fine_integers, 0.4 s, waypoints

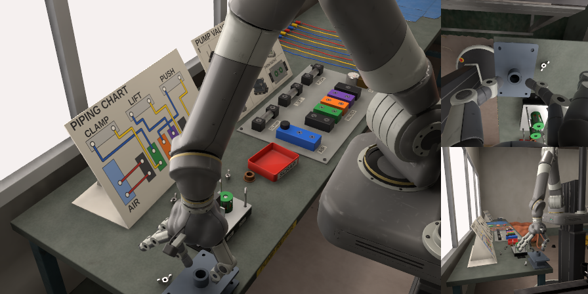R 357 245 880, 0 0 -100, 100 -9 0, 45, tips 0 -35 176, 30 124 157, 0 33 178, -30 125 156. Camera 7 796 1671, 39 -70 -60, -88 -48 0
35750,24492,88044,23180,21159,-28,4501,0,-3529,17584,3034,12432,15711,0,3303,17810,-3034,12473,15639

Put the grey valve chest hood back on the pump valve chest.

35824,24474,85679,23153,21171,-34,2093,0,-2329,17584,3034,12443,15763,0,2103,17810,-3034,12378,15691
